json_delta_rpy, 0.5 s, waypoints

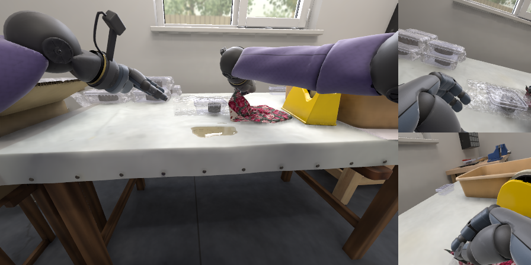R 844 -201 830, 78 13 -61, 15 -99 -2, 0, tips 17 37 106, 26 42 108, 7 42 108. L 664 63 853, 25 -78 -58, -95 -31 0, 45, tips 17 -10 105, 26 -71 107, 7 -71 107. Head -5 23. Camera 280 -7 910, 92 -7 -40, -8 -100 0

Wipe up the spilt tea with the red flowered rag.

{"right": {"position": {"x": -0.4, "y": -1.6, "z": -0.2}, "thumb": {"thumb_x": 4.5, "thumb_y": 35.0, "thumb_z": -20.0}, "index": {"index_x": 0.0, "index_y": -23.8, "index_z": -16.7}, "middle": {"middle_x": 0.0, "middle_y": -14.8, "middle_z": -8.7}}, "left": {"position": {"x": 0.0, "y": -0.1, "z": -0.3}, "thumb": {"thumb_x": 0.0, "thumb_y": -0.2, "thumb_z": 0.1}, "index": {"index_x": 0.0, "index_y": 0.0, "index_z": -0.6}, "middle": {"middle_x": 0.0, "middle_y": 0.0, "middle_z": -0.6}}, "head": {"pan": 0.0, "tilt": 0.2}}
